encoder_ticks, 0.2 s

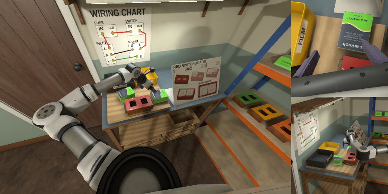R joints -57 90 85 114 88 61 0, 756 -99 136, 30 -46 -84, -84 -54 0, 99. Torso joints 659. Base. Camera 249 -9 600, 67 -8 -74, -12 -99 0
1395,3077,3018,3347,3044,2743,2053,99,659,0,0,2048

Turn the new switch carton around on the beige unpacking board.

1412,2997,3015,3318,2967,2739,2303,99,659,0,0,2048
